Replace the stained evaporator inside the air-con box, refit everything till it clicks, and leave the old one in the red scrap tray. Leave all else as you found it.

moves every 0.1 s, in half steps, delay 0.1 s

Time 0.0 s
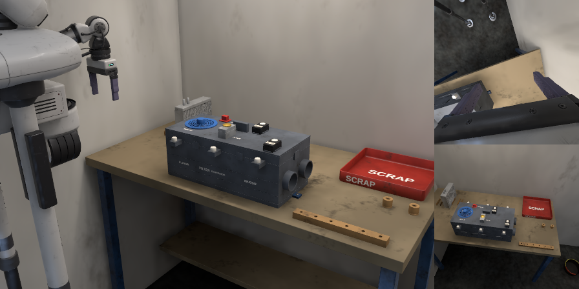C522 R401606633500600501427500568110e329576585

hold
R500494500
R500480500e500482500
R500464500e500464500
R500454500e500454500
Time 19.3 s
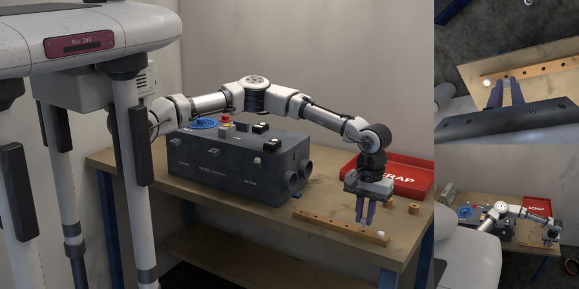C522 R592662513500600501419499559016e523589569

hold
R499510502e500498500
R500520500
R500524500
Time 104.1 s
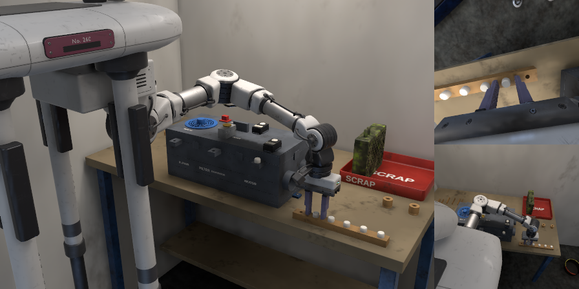C522 R565668533501600500419500559034e502590595

hold
hold
hold
hold
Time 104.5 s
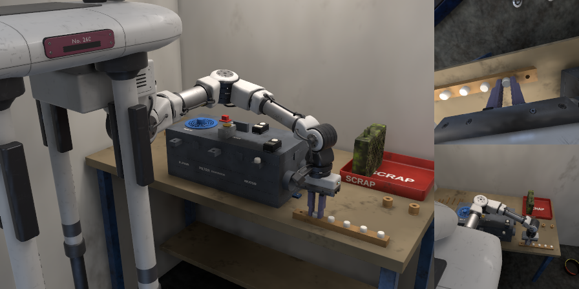C522 R565668533501600500419500559016e502590595

hold
R500488500e502488497
R500468500e498476499
R500452503e493472503
R499446512e488472506
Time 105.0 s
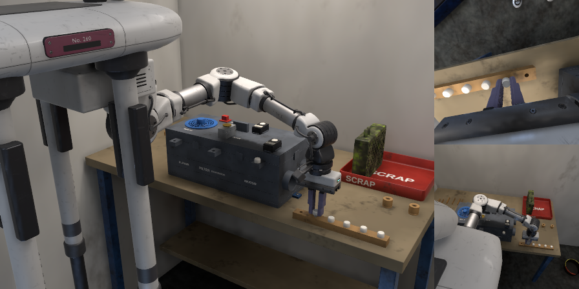C522 R565665533501600500419501559016e502587595

R500442527e478470514
R499442549e469472519
R499436566e456470527
R498432578e450466528
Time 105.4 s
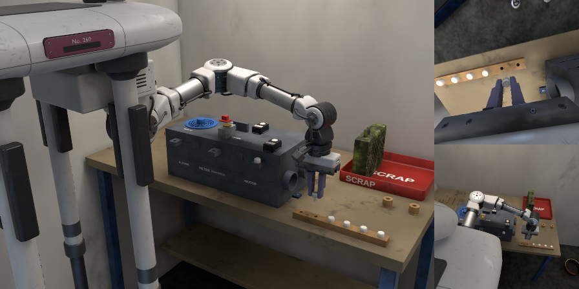C522 R565653539501600500419501559016e497581598

R498430582
R498430585
R498430585
R498430585
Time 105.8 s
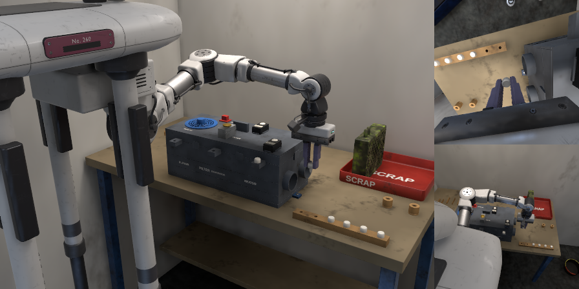C522 R564638556501600500419501559016e486575603

R498436588e463472510
R498448595e463478510
R499464600e467490511
R497482606e471502513
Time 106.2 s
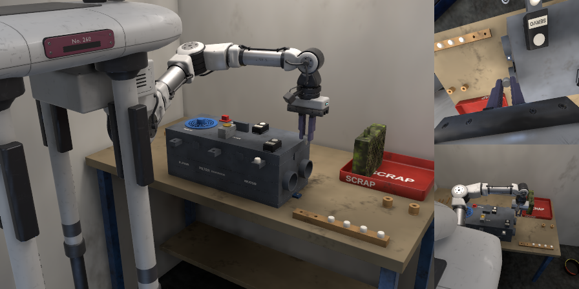C522 R563624576501600500419500559016e478570606

R497494606e473508513
R497502606e480510510
R499510590
R499524563
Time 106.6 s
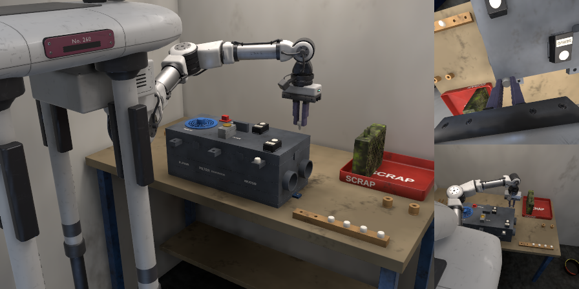C522 R562622598500600500419500559016e472571608

R500536534
R501542513
R500532503
R500516500
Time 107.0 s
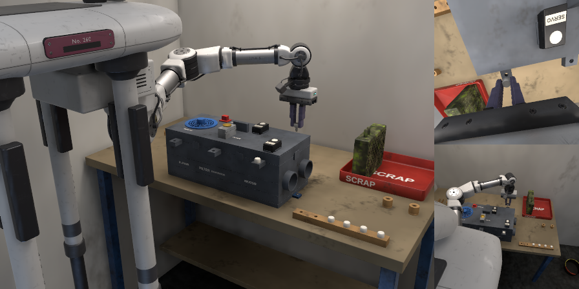C522 R561628608500600500419500559016e471576610

hold
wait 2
R500500500
R500506500
R500516500
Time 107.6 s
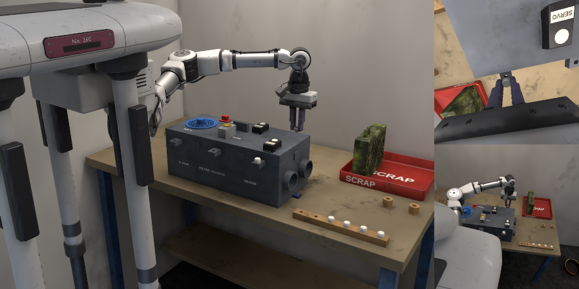C522 R561630608500600500419500559016e471577610

R500526500e499506502
R500532500
R500532500
R500534500
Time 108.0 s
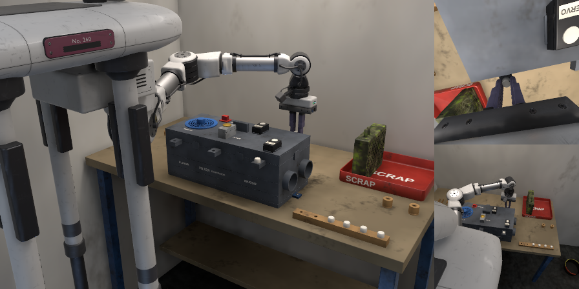C522 R561635608500600500419500559016e471578610

R500530500
hold
hold
R498520499
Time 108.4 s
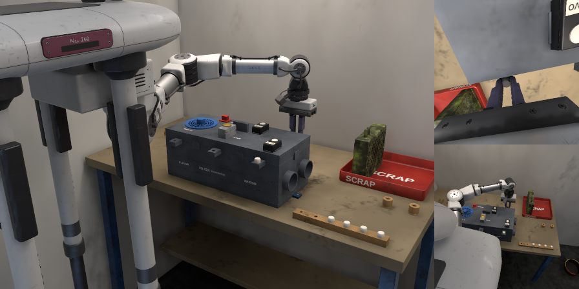C522 R562636608501600501419500559016e471580611

R500512500
R500504500
R500498500
R500496500
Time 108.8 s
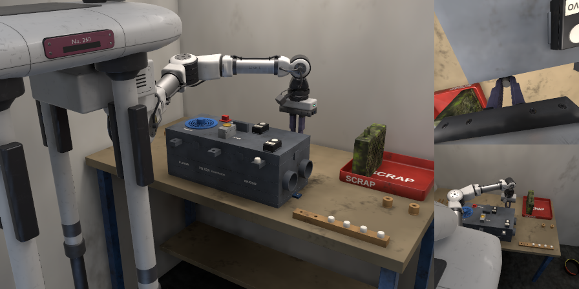C522 R562636608500600500419500559016e472580611

hold
hold
R500496500501500498518
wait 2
R500496500500500500500
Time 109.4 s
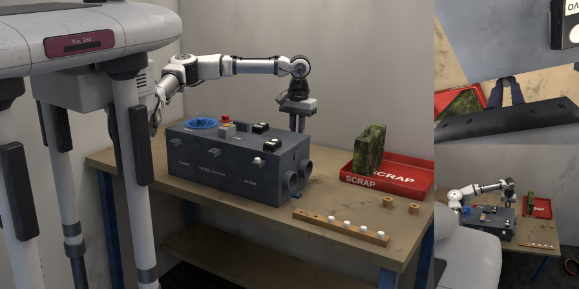C522 R562636608501600500419500559016e471580611

hold
hold
R498488499
R498466499e498478496
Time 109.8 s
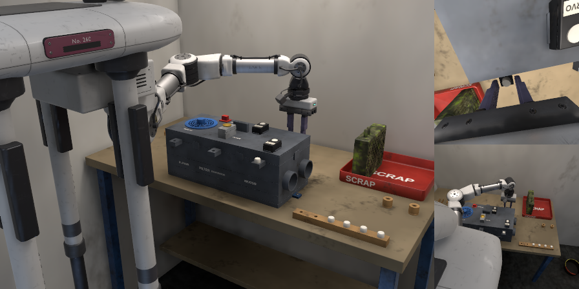C522 R562636608501600500419500559034e471579611

R501454488e503470492
R505456469e507470490
R509468440e514482491
R512484412e523488489
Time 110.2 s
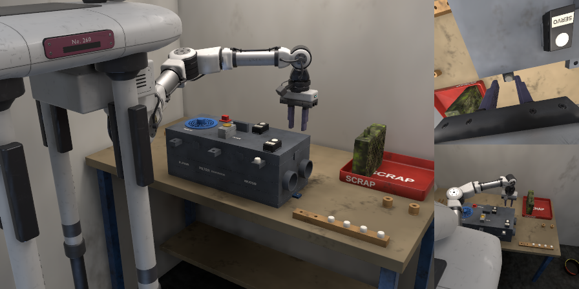C522 R562628605501600500419500559034e472574609

R513498396e531490485
R514502392e536488481
R514510392
R513520393
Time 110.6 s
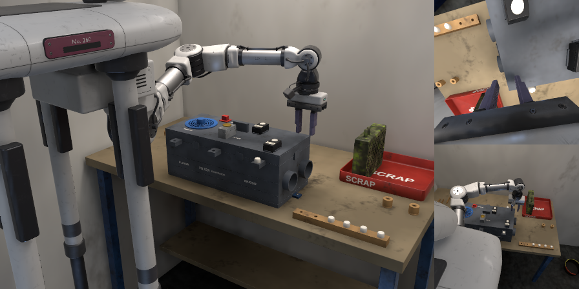C522 R566626581501600501419500559034e480572605

R514538399
R513554406
R513566411e548524478
R512568412e548522475
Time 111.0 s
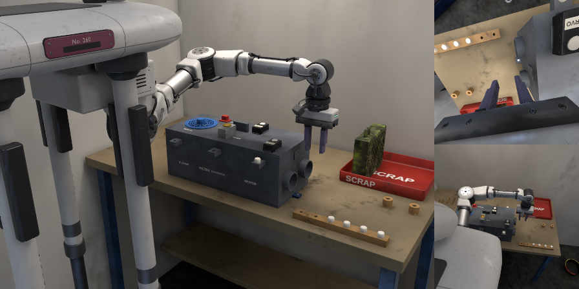C522 R568634562501600501419500559034e488575602

R512566412e551524470
R512566412
R510566414
R511564417
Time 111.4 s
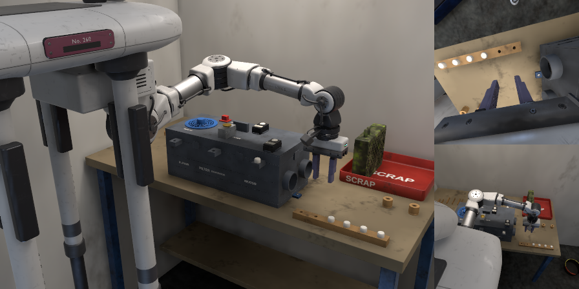C522 R571648543500600500419500559034e499580596

R509558430
R506550450e529520474
R503544472
R502540487
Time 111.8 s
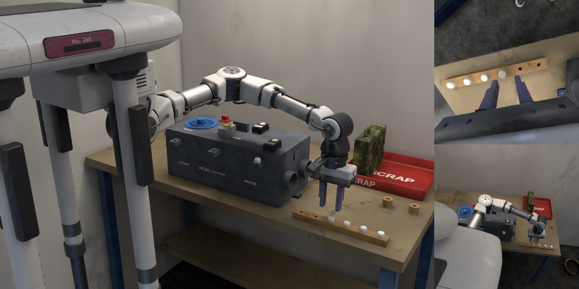C522 R574661529500600500419500559034e508587589

R502530494
R500514497
hold
R500500500
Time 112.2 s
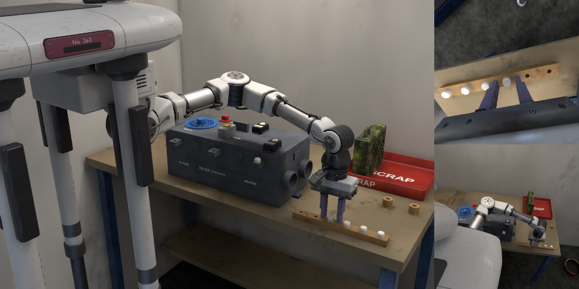C522 R574667527501600500419500559034e510590588

hold
R502502501
R500506503
R499508502500500500466
R500504500
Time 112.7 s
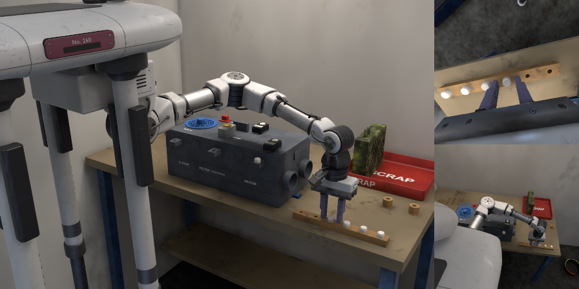C522 R574667527501600500419501559034e510591588

hold
hold
hold
hold
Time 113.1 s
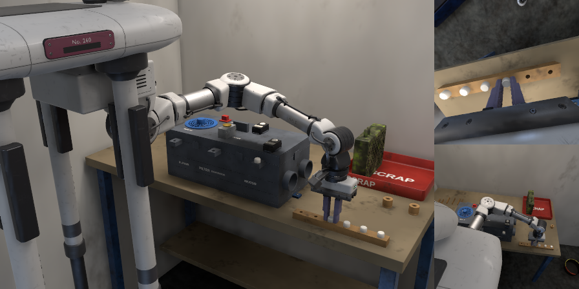C522 R574668527501600500419501559016e510591588

R500488500
R500468500
R498454503
R491448506e490468507
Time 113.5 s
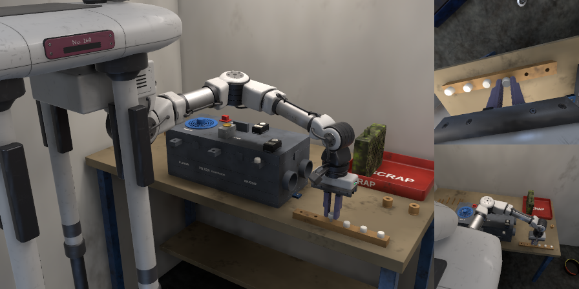C522 R574664527501600500419501559016e510590588

R479446515e477460518
R465440524
R451436534
R442432542
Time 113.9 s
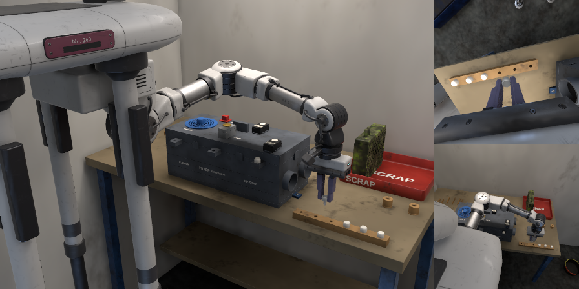C522 R568651530501600500419501559016e505582591

R437430546
R434430546e428454539
R434428546
R436428545
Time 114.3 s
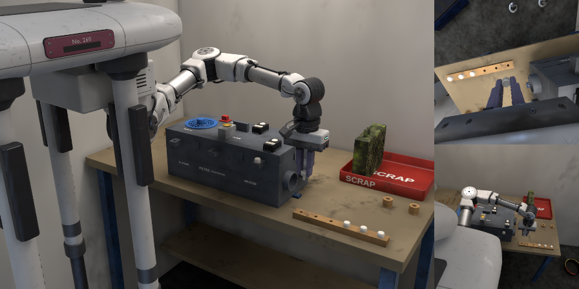C522 R553634541501600500419501559016e486571602

R434432546
R432436550
R427452553e409484528
R419476558e399494528
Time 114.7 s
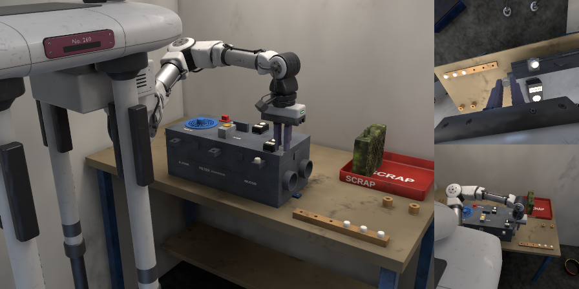C522 R540622550501600500419501559016e473567607

R414498561e392510526
R414508561e388520523
R414512561e385526516
R414514561e381528508
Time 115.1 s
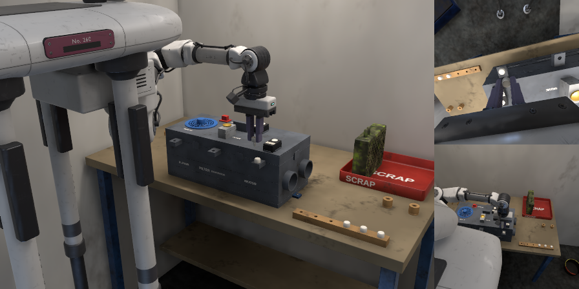C522 R519622564501600500419501559016e443570613

R414514561
R414514561
R420514556
R433516548
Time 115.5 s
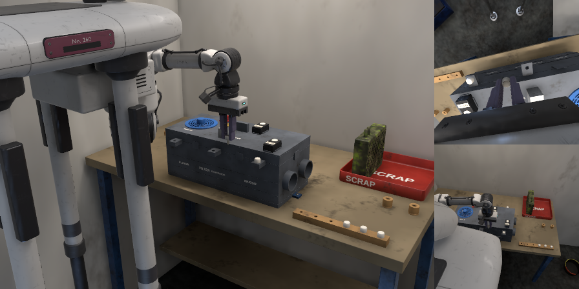C522 R503625575501600500419501559016e423576612

R453522535
R472530522
R486526509
hold
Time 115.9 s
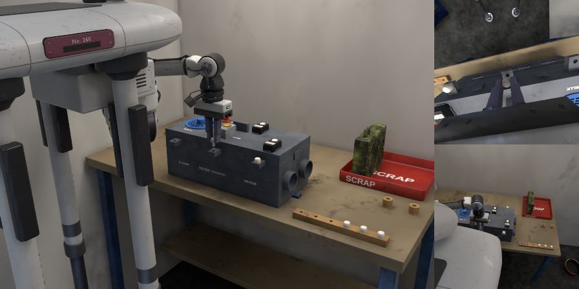C522 R493630582501600500419500559016e408583608

R500502500
hold
hold
R502508501e498496499
R502516501
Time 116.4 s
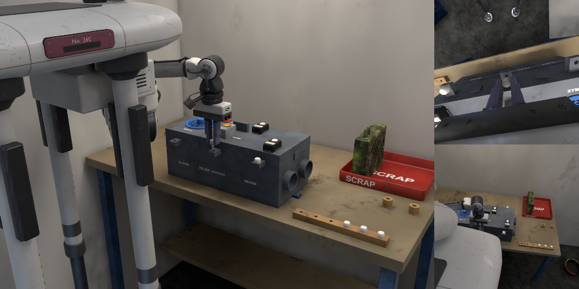C522 R493631582500600500419500559016e408584608

R502522501
R500524500
R500526500
R500526500
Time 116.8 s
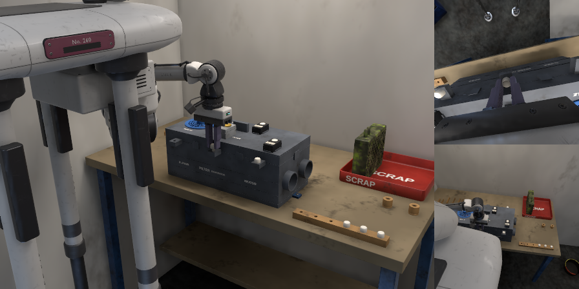C522 R493635582500600500419500559016e407585608

R500524500
R500530500
R500532500
hold
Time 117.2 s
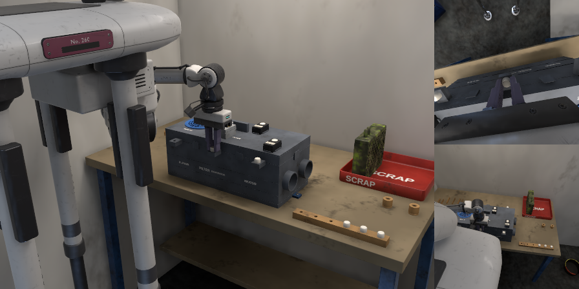C522 R493637582501600501419500559016e407587608

hold
R500522500
R500512500
R500504500
R500498500
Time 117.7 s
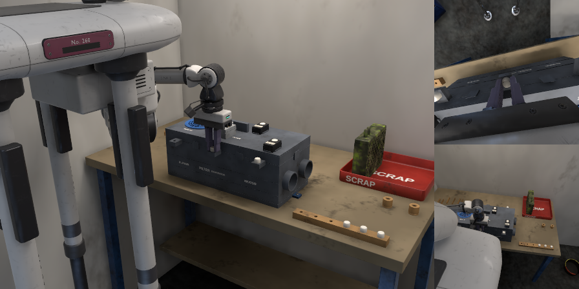C522 R493637582501600501419500559016e407587608

R500496500
hold
hold
R500496500500500500518
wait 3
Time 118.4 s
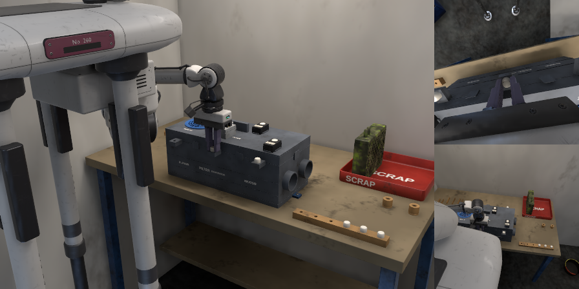C522 R493637582501600501419500559016e407587608

hold
hold
R500488500
R501468498
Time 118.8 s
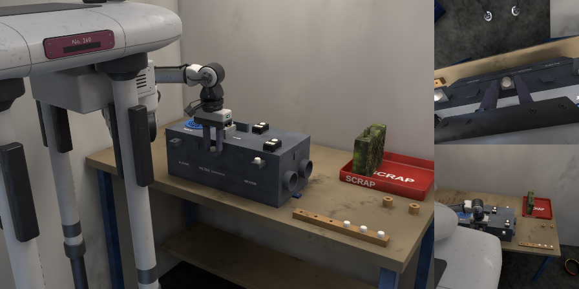C522 R493636582501600501419500559034e407587608

R509454494
R521452485e530464507
R541462470e557460514
R564476455e589460520
